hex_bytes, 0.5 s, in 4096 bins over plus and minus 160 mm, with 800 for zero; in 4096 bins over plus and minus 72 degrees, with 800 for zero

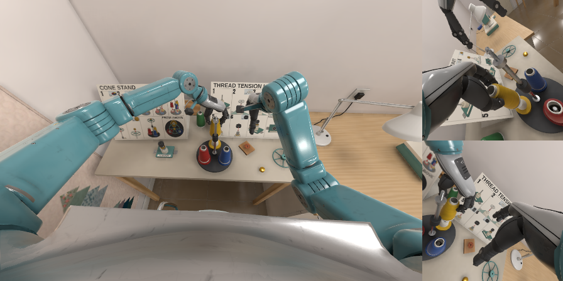R 145 390 356, 0 100 0, 5 0 100, 96, tips 15 -12 123, 21 106 124, 4 106 125. L 20 472 415, 0 100 0, -98 0 -18, 34, tips 16 -21 124, 24 -70 126, 6 -70 125. Base. Head 3 56. Camera 1533, 0 83 55, 100 0 0

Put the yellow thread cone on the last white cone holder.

8008008008008008000008008008008008008008008008008017FB89D800800800CC4800800800800800800800800800800800800800800
